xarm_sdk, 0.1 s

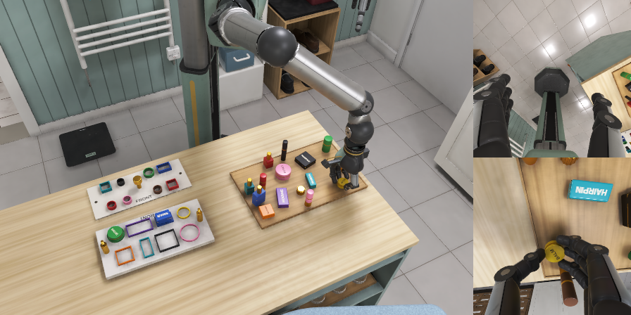R 519 -516 42, 0 0 -100, -57 82 0, 28, tips 0 -19 144, 23 15 145, 0 26 147, -23 16 145. L 485 29 315, 0 0 -100, 0 -100 0, 126, tips 0 76 145, 23 -74 147, 0 -74 147, -23 -74 147. Base. Camera 378 -1433 1122, -15 65 -75, 97 23 0
right.set_servo_cartesian([518.9, -516.5, 42.1, 179.9, 0.1, -145.2])
right.set_gripper_position(186)
right.move_thumb(0.0, -19.2, 144.0)
right.move_index(23.0, 15.4, 144.8)
right.move_middle(0.0, 26.1, 147.4)
right.move_ring(-23.0, 16.2, 144.6)
left.set_servo_cartesian([484.8, 28.6, 315.0, -179.9, 0.1, 0.0])
left.set_gripper_position(850)
left.move_thumb(0.0, 75.8, 144.9)
left.move_index(23.0, -74.1, 146.5)
left.move_middle(0.0, -74.1, 146.5)
left.move_ring(-23.0, -74.1, 146.5)
base.move(0.0, 0.0, 0.0)

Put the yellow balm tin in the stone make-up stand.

right.set_servo_cartesian([507.9, -521.4, 81.6, 179.8, 0.1, -145.7])
right.set_gripper_position(85)
right.move_thumb(0.0, -11.0, 141.7)
right.move_index(23.0, 15.0, 144.8)
right.move_middle(0.0, 11.0, 143.2)
right.move_ring(-23.0, 15.7, 144.7)
left.set_servo_cartesian([484.5, 28.7, 315.2, -179.9, 0.1, 0.0])
